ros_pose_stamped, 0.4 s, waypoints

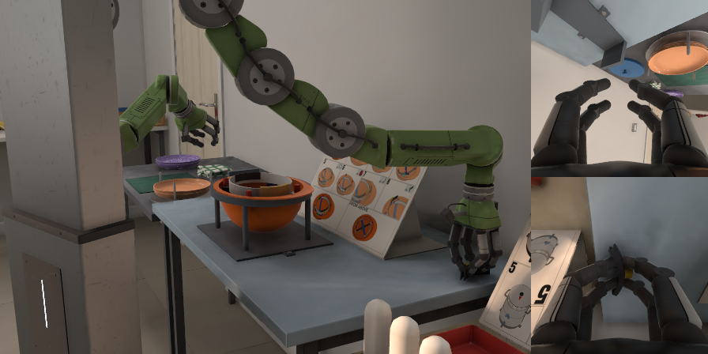R 489 -542 845, 0 0 -100, 39 92 0, 4, tips 18 -10 145, 18 10 146, -18 10 146, -18 -10 146. L 549 316 1035, 74 19 -64, -37 91 -16, 25, tips 18 20 147, 18 -21 147, -18 -21 147, -18 21 146. Base. Camera -635 -941 1293, 74 64 -22, 65 -76 -2
right_pose: {position: {x: 0.4885, y: -0.5421, z: 0.8454}, orientation: {x: 0.199, y: 0.980, z: 0.002, w: 0.001}}
right_gripper: {position: 0.0035}
right_thumb: {thumb_x: 0.0178, thumb_y: -0.0097, thumb_z: 0.1452}
right_index: {index_x: 0.0184, index_y: 0.0098, index_z: 0.1456}
right_middle: {middle_x: -0.0184, middle_y: 0.0100, middle_z: 0.1458}
right_ring: {ring_x: -0.0184, ring_y: -0.0097, ring_z: 0.1457}
left_pose: {position: {x: 0.5489, y: 0.3162, z: 1.0348}, orientation: {x: -0.206, y: 0.882, z: 0.009, w: 0.423}}
left_gripper: {position: 0.0248}
left_thumb: {thumb_x: 0.0184, thumb_y: 0.0201, thumb_z: 0.1466}
left_index: {index_x: 0.0184, index_y: -0.0206, index_z: 0.1466}
left_middle: {middle_x: -0.0184, middle_y: -0.0208, middle_z: 0.1468}
left_ring: {ring_x: -0.0184, ring_y: 0.0208, ring_z: 0.1462}
base: {forward: 0.0000, left: 0.0000, turn_left: 0.000}

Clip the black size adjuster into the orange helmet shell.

right_pose: {position: {x: 0.4861, y: -0.5172, z: 0.8857}, orientation: {x: 0.199, y: 0.980, z: 0.002, w: 0.001}}
right_gripper: {position: 0.0000}
right_thumb: {thumb_x: 0.0184, thumb_y: 0.0143, thumb_z: 0.1307}
right_index: {index_x: 0.0184, index_y: -0.0252, index_z: 0.1226}
right_middle: {middle_x: -0.0184, middle_y: -0.0265, middle_z: 0.1211}
right_ring: {ring_x: -0.0184, ring_y: 0.0265, ring_z: 0.1211}
left_pose: {position: {x: 0.5487, y: 0.3166, z: 1.0348}, orientation: {x: -0.206, y: 0.882, z: 0.009, w: 0.423}}
left_gripper: {position: 0.0255}
left_index: {index_x: 0.0184, index_y: -0.0206, index_z: 0.1467}
left_middle: {middle_x: -0.0184, middle_y: -0.0214, middle_z: 0.1467}
left_ring: {ring_x: -0.0184, ring_y: 0.0208, ring_z: 0.1461}
